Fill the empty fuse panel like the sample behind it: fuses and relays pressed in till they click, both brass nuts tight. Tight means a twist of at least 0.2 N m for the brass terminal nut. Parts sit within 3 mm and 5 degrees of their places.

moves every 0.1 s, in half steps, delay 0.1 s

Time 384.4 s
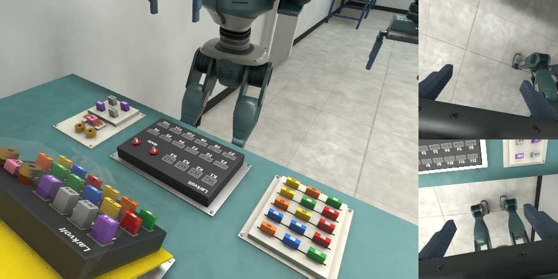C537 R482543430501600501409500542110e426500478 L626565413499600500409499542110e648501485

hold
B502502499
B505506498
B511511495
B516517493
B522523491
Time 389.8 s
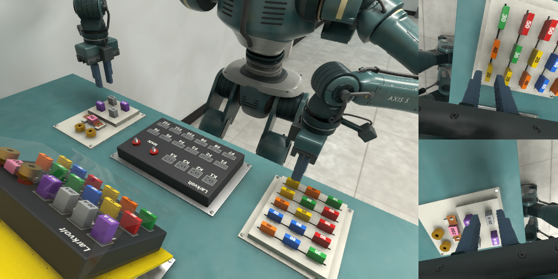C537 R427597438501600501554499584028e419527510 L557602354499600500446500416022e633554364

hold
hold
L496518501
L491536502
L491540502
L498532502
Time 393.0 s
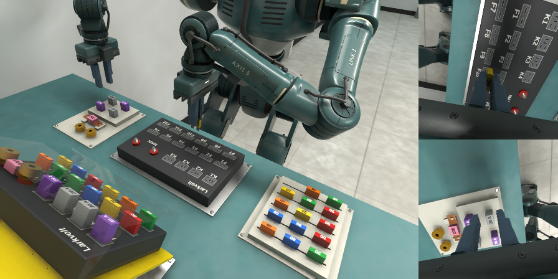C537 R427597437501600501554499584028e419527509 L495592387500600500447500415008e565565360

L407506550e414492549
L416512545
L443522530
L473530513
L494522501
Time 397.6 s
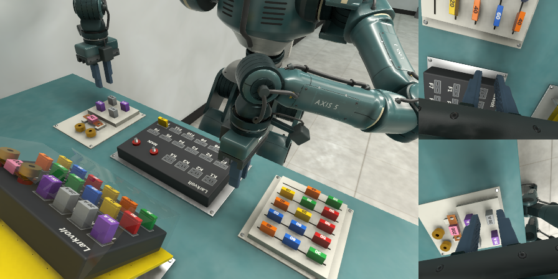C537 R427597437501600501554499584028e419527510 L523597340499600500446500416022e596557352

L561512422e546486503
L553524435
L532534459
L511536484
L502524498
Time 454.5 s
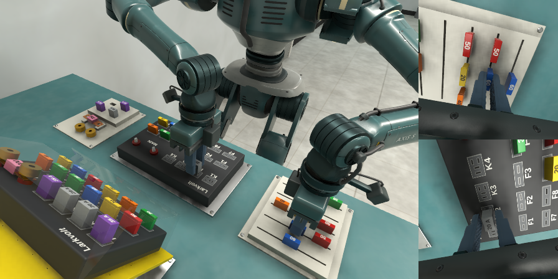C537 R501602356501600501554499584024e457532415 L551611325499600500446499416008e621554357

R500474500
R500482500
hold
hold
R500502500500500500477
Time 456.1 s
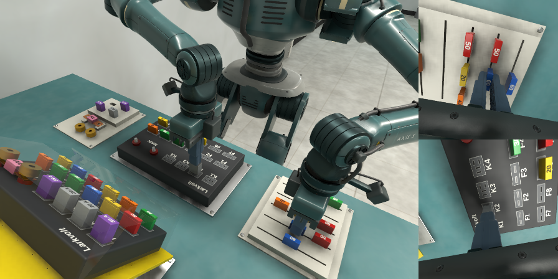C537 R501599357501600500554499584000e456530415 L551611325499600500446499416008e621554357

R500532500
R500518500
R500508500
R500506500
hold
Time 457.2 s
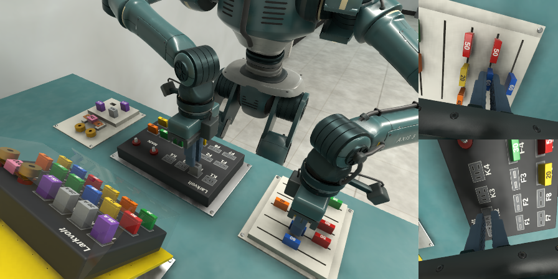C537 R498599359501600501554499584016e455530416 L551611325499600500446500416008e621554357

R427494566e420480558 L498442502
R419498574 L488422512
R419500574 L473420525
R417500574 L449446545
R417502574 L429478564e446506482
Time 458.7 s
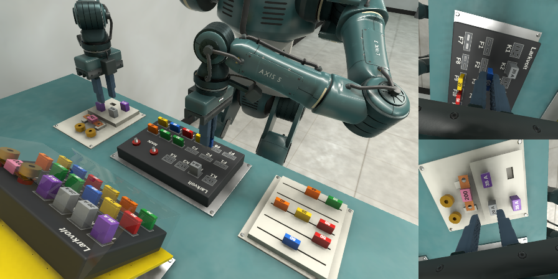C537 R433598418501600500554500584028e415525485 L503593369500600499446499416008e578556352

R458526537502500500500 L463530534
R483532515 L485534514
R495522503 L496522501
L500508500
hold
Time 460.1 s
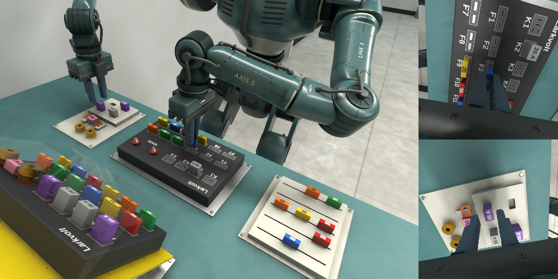C537 R426603424501600501554499584028e416527495 L497599375499600499446499416008e569559355

R502532500 L502516500
R500536502 L502520498
R500528500500500500472 L500522498
L500528500
R500504498 L500532500
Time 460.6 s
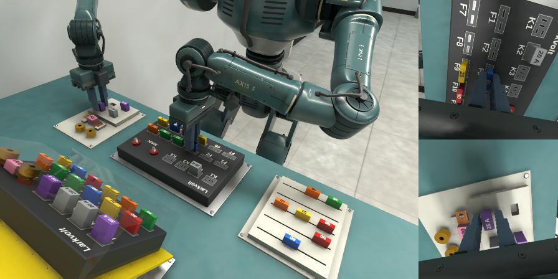C537 R426610424501600501554499584018e415529493 L497603375499600499446499416008e570561356

L500528500
L500522500
L500508500
L500498500
L500496500
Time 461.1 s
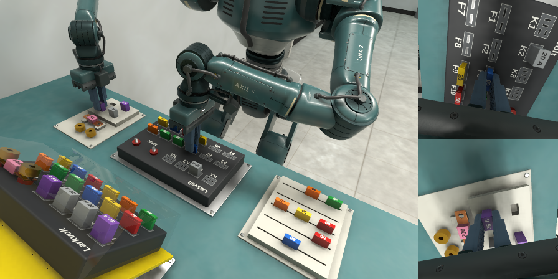C537 R426610424501600501554499584015e415529493 L497605375499600499445499416008e570562356

hold
hold
L500494500500500500514
hold
hold
hold
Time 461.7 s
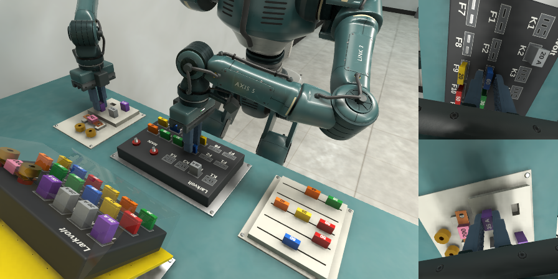C537 R426610424501600501554499584015e415529493 L497604375499600499446499416022e570562356

R500486502 L505488497
R500460502 L512464492
R505432493 L535458476e530476479
R517416485 L566474453
R537428466e497472473 L585492437
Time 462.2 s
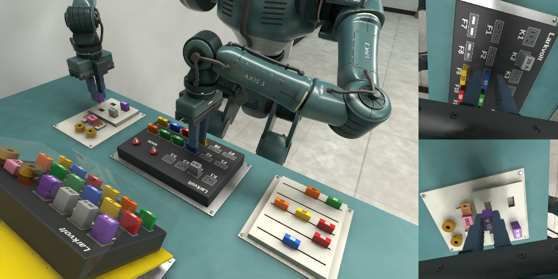C537 R427600424501600500554499584015e416527495 L502597371499600499445499416022e573559354

R558462442 L589500435
R570488428 L587500435
R575498427 L587500435500500498500
R575500427 L589500435
R577502425 L589500435e592470509
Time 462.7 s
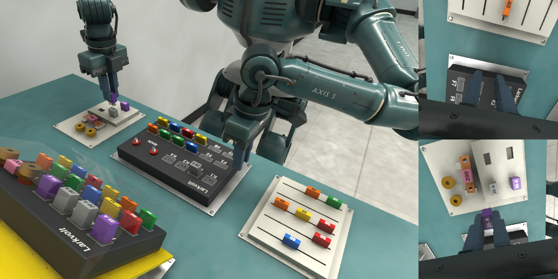C537 R443592407501600501554499584015e415523477 L527597353500600500446499416022e600555351

R577500425 L585508439
R577500427 L575518445
R575500427e538498405 L554530459
R575500425e546494407 L528536479
R573500426 L509530494
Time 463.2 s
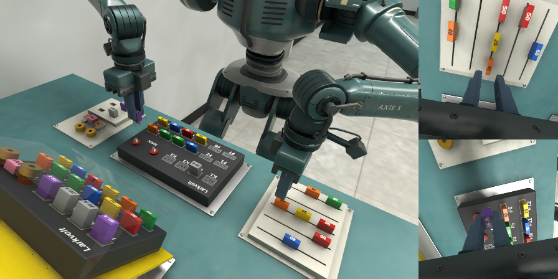C537 R464592387501600501554498584015e423523450 L546602339500600500446500416022e620550355

R575500427 L502514498
R572504430
R564516439
R545526456
R521534477
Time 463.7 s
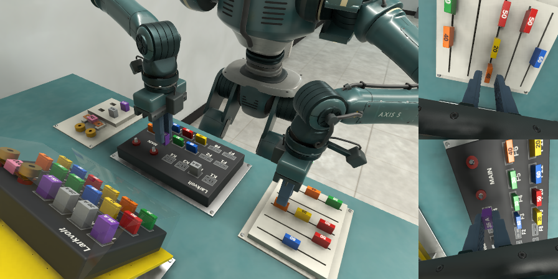C537 R483595368501600502554498584015e438524428 L546605339500600500446500416022e621551356

R503528493
R500512498
hold
hold
hold
R500506502 L498514500
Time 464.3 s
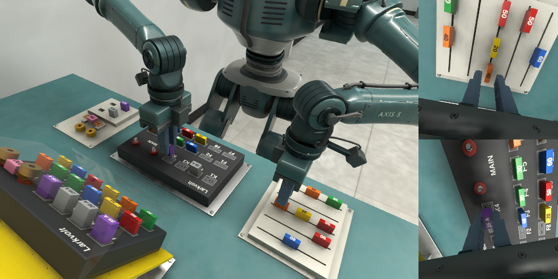C537 R485599367501600501554499584015e442528425 L546605339500600500446500416022e621551356

R500510502 L498528500
R500516502 L500530500
R500522500 L500522500500500500478
R502528500 L500512500
R502542500 L498506498
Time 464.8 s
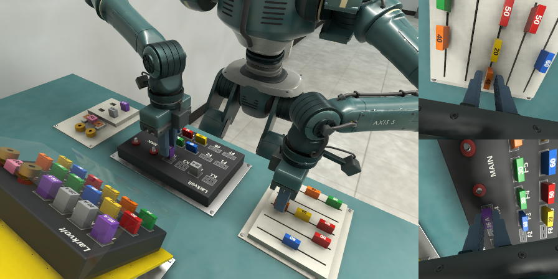C537 R485601367501600501554499584015e442529425 L546610339500600500446500416016e620553357

R502546500
hold
R502532500
R502520500
R502518500
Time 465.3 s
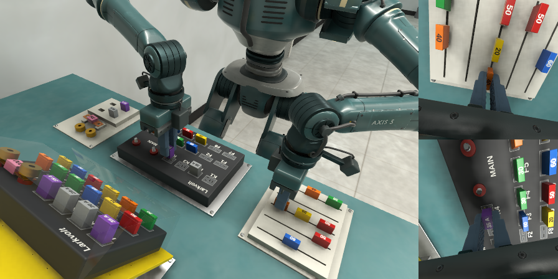C537 R485601367500600500554500584015e442529425 L546610339500600499446499416008e620553357

R502516500 L500504498
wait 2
R502506500
R502496500
R502494498
R500498498
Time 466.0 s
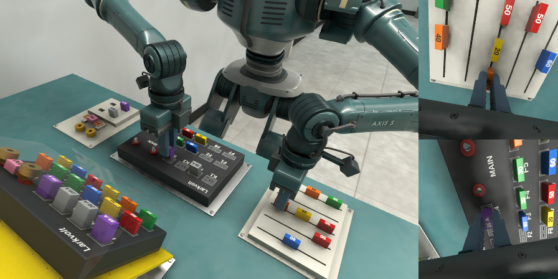C537 R485601367501600501554499584015e442529425 L546610339500600500446500416008e620553357

R500508498
R500516500
R500512500
hold
hold
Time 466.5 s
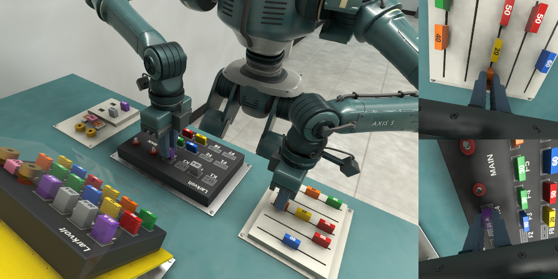C537 R485602367501600500554499584015e442529425 L546610339500600500446499416008e620553357

R500506500500500500510
R500506502500500500509
R500506500
hold
R500492500
R500478500
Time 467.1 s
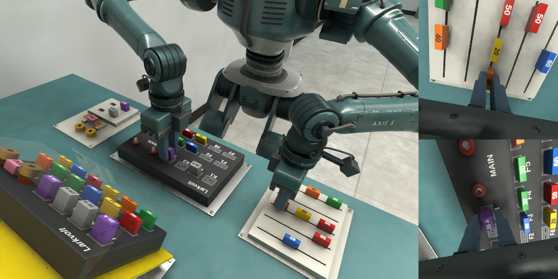C537 R485603367501600500554499584024e442530425 L546610339500600500446500416008e620553357

R498472500
R498476500
R498484500
hold
hold
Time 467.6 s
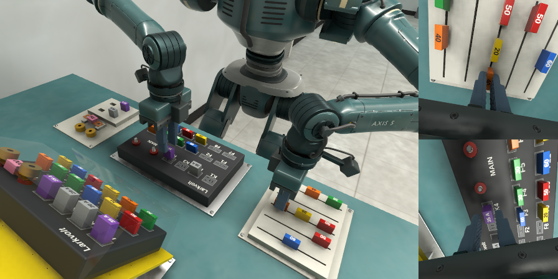C537 R485597367501600500554499584024e441527425 L546610339500600500446500416008e620553357

R500500498500500500477
hold
hold
hold
hold
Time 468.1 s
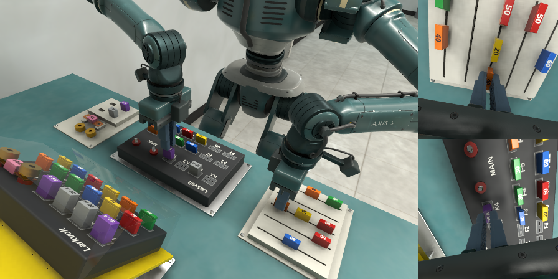C537 R485597367501600500554499584004e441527425 L546610339500600500446500416008e620553357

hold
R500502500
R500510500
R500520500
R500530500
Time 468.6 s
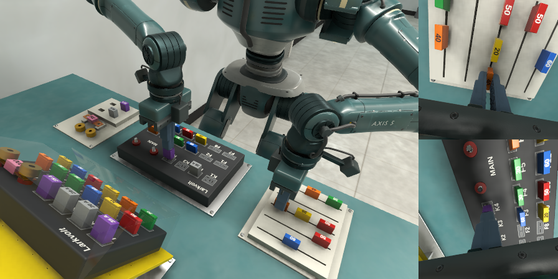C537 R485598367501600500554499584000e441527425 L546610339500600500446500416008e620553357

R500540500
R500540500
hold
R500518500
R500508500
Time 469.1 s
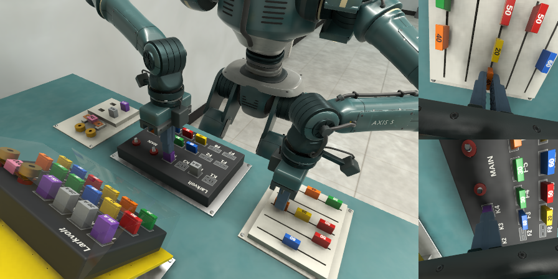C537 R485600367500600500554500584000e441529425 L546610339500600499446499416008e620553357

R500506500
hold
hold
R490492512500500500528
R474480528 L500498498
R452482548 L500472498
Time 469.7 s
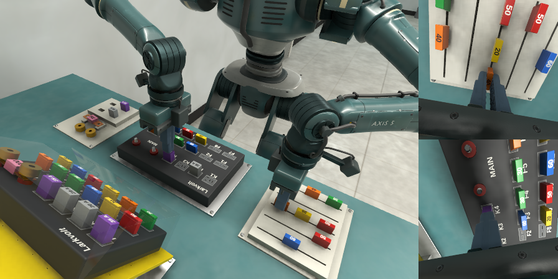C537 R484600368500600501554499584000e440528426 L546610339500600500446500416008e620553357

R437494566e441484566 L498440502e500494498
R429500574e441486576 L487418516e490478488
R431500575e446490581 L472418531e475472479
R431502575e452494585 L452446552
R429502574 L435480573
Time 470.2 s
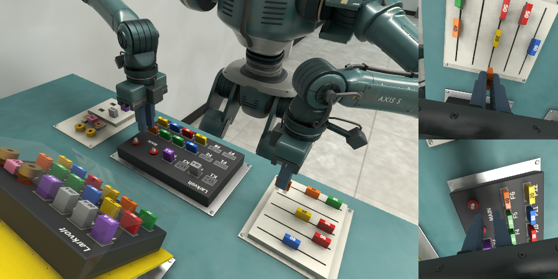C537 R468597385501600500554500584021e426524444 L543595342500600499446499416008e618549354

R431502573 L425498584
R431500573 L423502583
R431500575 L426500582
R431502575 L426502582
R439510566 L431510577
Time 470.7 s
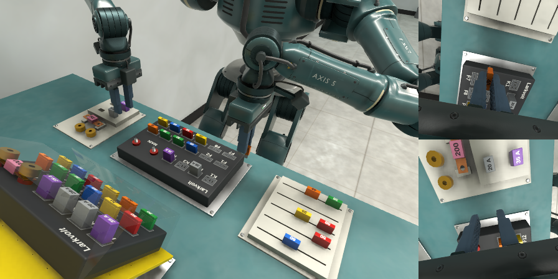C537 R449597405501600500554500584028e416524470 L524592364500600499446499416008e597554351

R449520554 L441520566
R469528533 L464532540
R485530514 L485536515
R495520503 L497524504
hold
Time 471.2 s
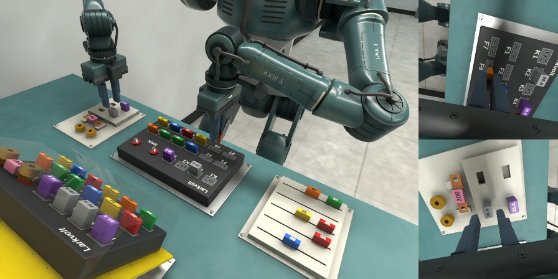C537 R438603417501600500554500584028e415526485 L511598378500600499446499416008e581560353

hold
hold
hold
hold
R500516498 L500508500
R500530498 L498516500e503502496
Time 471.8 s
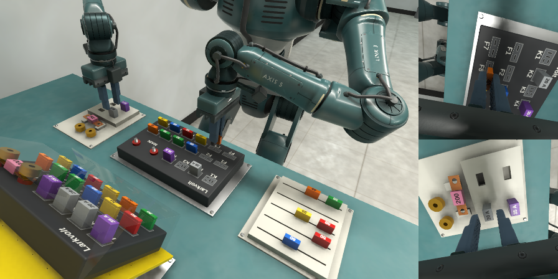C537 R437603417501600500554499584028e415527485 L511599378500600499446499416008e581561354

R502534500e500508492 L498522500
R502528500500500500472e500500490 L500522500
R500514498 L500528500
R498506498 L498534500
L500528500
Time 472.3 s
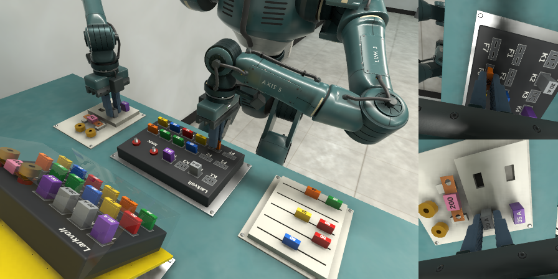C537 R438610417500600500554499584016e415528482 L511603378500600499446499416008e582562354

L500520500
L500508500
R500502500 L500498500
L500496500
hold
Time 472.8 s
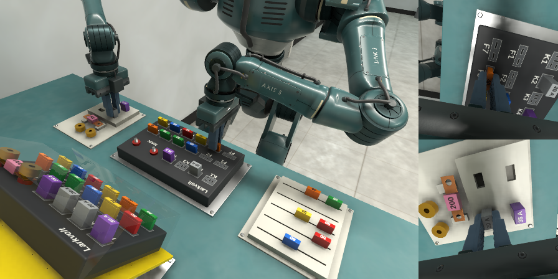C537 R438610417501600501554499584015e415528482 L511604378500600499446499416008e582562354

hold
L498496500500500500514
hold
hold
hold
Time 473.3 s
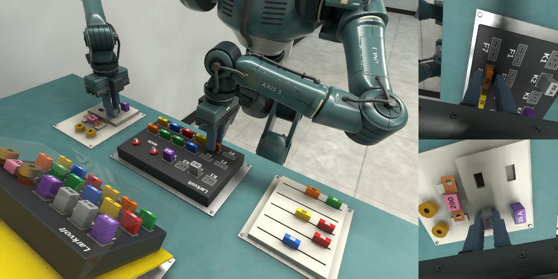C537 R438610417500600500554500584015e415528482 L511604378500600499446499416022e582562354

R500484500 L502488498
R500456500 L507466493
R507428493 L525460476
R522416478 L550476452
R543430457 L565490433
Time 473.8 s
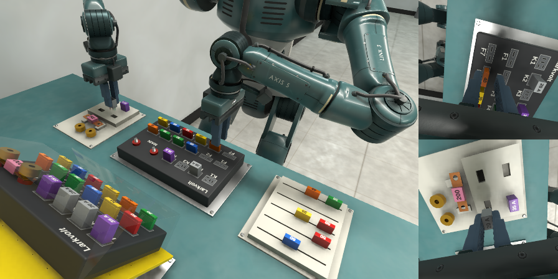C537 R439599416501600500554500584015e415526484 L515598374500600499446499416022e584560353

R563466434 L570498430
R576490423e516488393 L570500430e587472500
R580500419e522490392 L570500432
R580500419e532494394 L570500430
R580500419 L570500430
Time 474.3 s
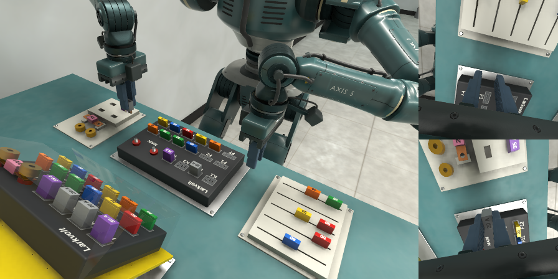C537 R457592397500600501554499584015e418521462 L534597355500600500446499416022e607553352

R580498419 L568500429
R580500419 L570500430
R580502421 L565508437
R580500421 L555522445
R575504425 L538532462
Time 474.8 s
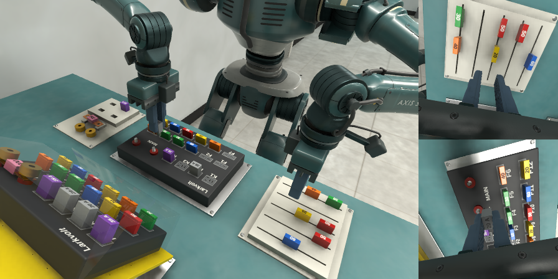C537 R479592375500600501554499584015e432522435 L552598337500600500446500416022e625548357

R568514429 L518534481
R551526446 L505526495
R526534472
R505530493
R498516500
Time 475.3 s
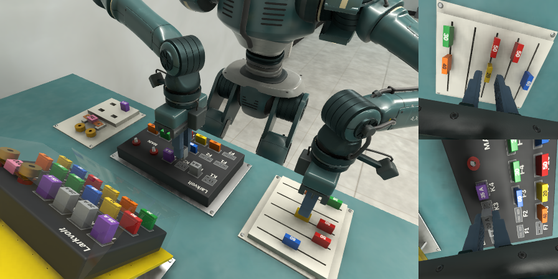C537 R493598362500600501554499584015e449527420 L556605333500600500446500416022e628548359

hold
hold
hold
R500506500 L500514500
R502514500 L500528498e496500499
R502522500 L500530498
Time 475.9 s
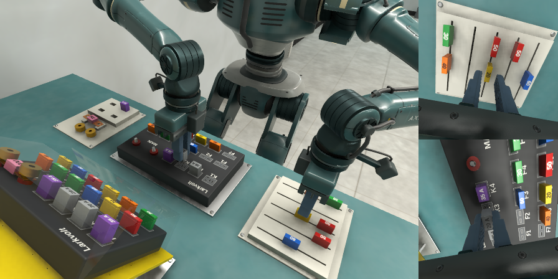C537 R493599362500600501554499584015e449528420 L556605333500600500446500416022e628549359

R500524500 L500524498500500500478
R500530500 L500516502
R500538502 L498504498
R500534502
L498502498
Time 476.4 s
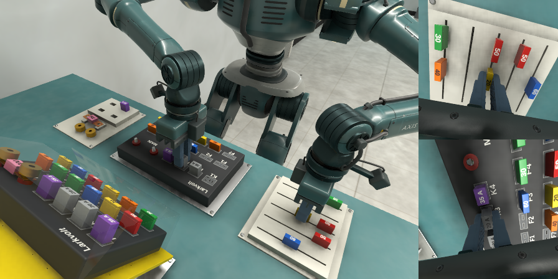C537 R493604361500600500554500584015e449531419 L556611333500600500446500416009e627549359

R500512502502500498500
R500498502 L500500500
R500496502
hold
hold
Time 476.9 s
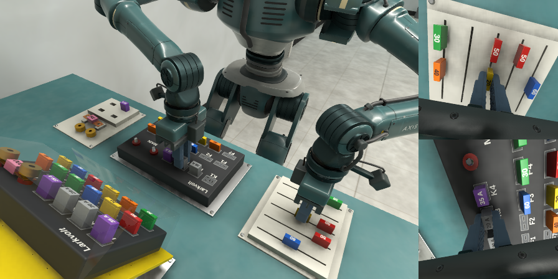C537 R493605361501600501554499584015e449531419 L556611333500600500446500416008e627549359

R500496500500500500514
hold
hold
hold
R497486506 L500484500
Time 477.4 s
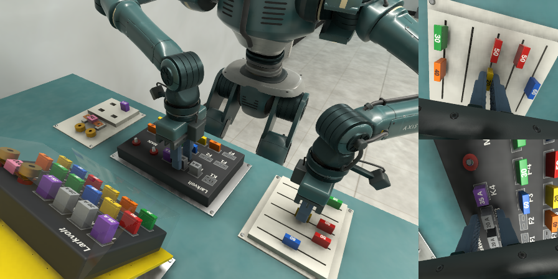C537 R493604362501600501554499584029e449531419 L556611333500600500446500416008e627549359

R492464513 L500456500
R476460532 L493430507
R452476558 L479416516
R439492578e429480564 L455430532e488492488
R435500586e429482574 L432464550e446508476
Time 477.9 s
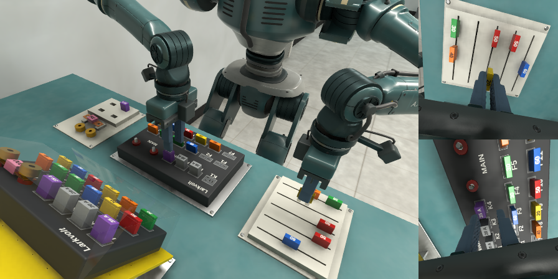C537 R486597371501600500554499584029e441526425 L553595335499600500446499416008e627546357

R435502586 L416490559
R436502584 L413500563
R436500584 L413500565
R437500584 L413502565500500502500
R437502584 L413502563
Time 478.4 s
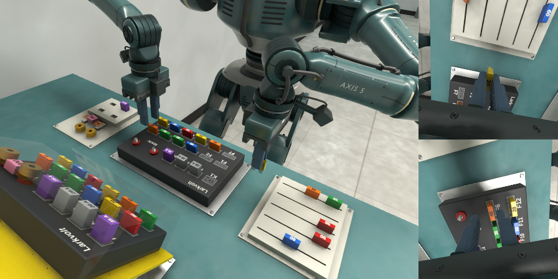C537 R468597394501600500554500584029e424523448 L530592352500600500446500416008e607551351

R436502584 L413502563e403512496
R436500584 L416506559
R436500584 L425514555
R438506580 L446524541
R446514571 L474534522
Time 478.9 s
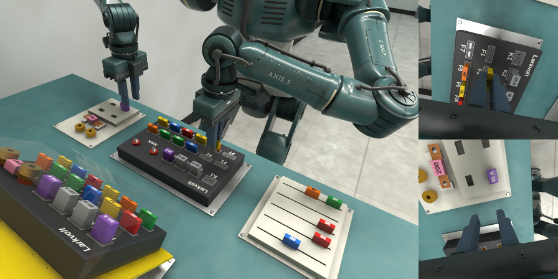C537 R451597417501600500554500584029e415524477 L508594368500600499446499416008e582555351

R462522552e504506564 L493530507
R481530527e503504529 L498516502e502504500
R492526509
L500498498
hold
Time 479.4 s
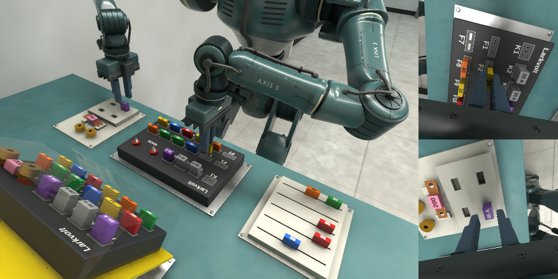C537 R444603426501600500554499584029e415526492 L505599369499600499446499416008e579558352

hold
hold
R500516500 L500506500
R500530500 L500514500
R500534500 L500522500
R500526500500500500472 L500524500
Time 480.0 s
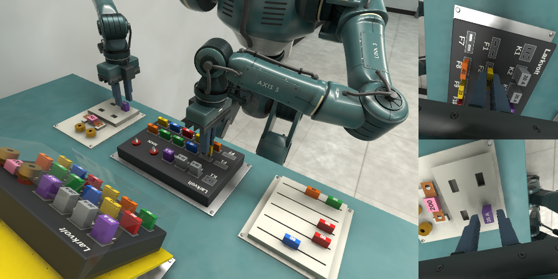C537 R444607426501600500554499584029e415527491 L506601369499600499446499416008e579559352

R500516498 L500526500
L500530498
L500528498
hold
L500508498
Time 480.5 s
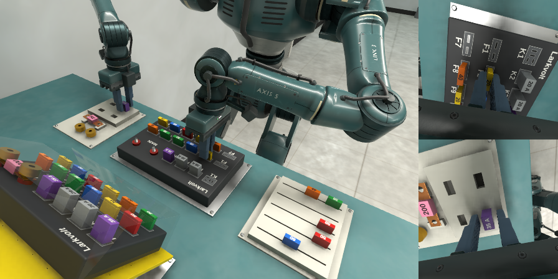C537 R444610426501600500554499584025e415528489 L506605369499600499445499416008e580560353

L502498498
L502496500
R500500502
hold
hold
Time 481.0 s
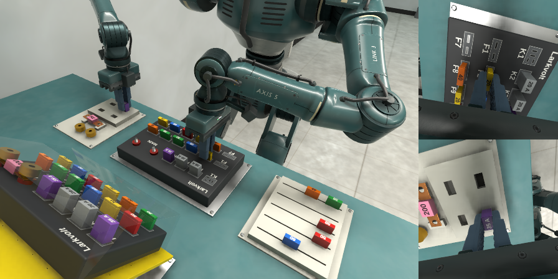C537 R444610426501600501554499584015e415528490 L506605370499600499446499416008e580561353

hold
hold
hold
R502500500
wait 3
L500496498500500498514
hold
L500496500
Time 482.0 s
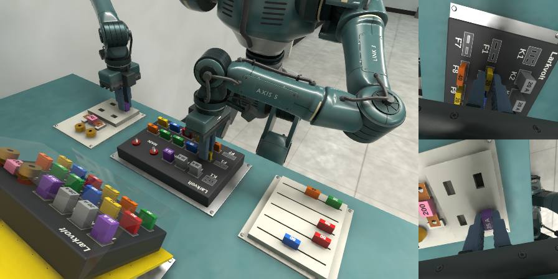C537 R444610426501600501554499584015e415528490 L506604369500600499446499416016e580560353

hold
R500484500 L506484499
R500454500 L515460495
R508430491 L540456483
R521418477 L577476470
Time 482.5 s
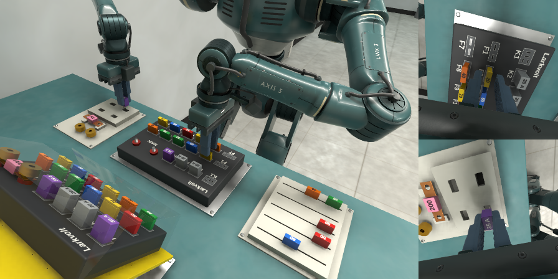C537 R444604426501600500554499584015e415527491 L508599369500600499446499416022e581559352

R539432456e498468447 L599494460e607482494
R559464434e499474406 L605500459e616478501
R568490419e508486383 L605500459e614478511
R573500416e516494381 L603500458e612472519
R572500418e525494389 L603500460
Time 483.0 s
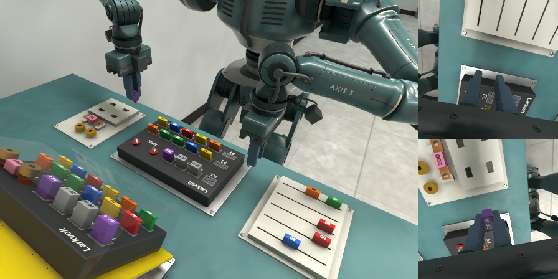C537 R458592410500600501554499584015e416521473 L535597357499600499446499416022e608554352

R572500418 L603498458
R572500418 L605500459
R572500418 L603500458
R570500418 L596506463
R570500418 L588516466
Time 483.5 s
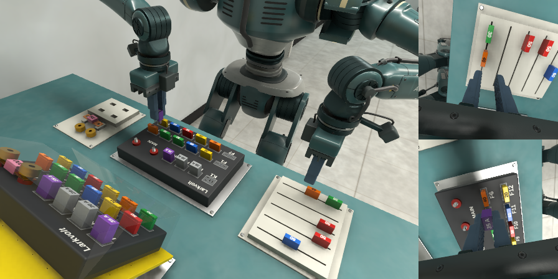C537 R477592388501600501554499584015e426521443 L564597346499600500446499416022e636542363

R572500418 L566528474
R573500416 L533536486
R570500418e580506430 L511530494
R570500418e587504435 L502514498
R566504421
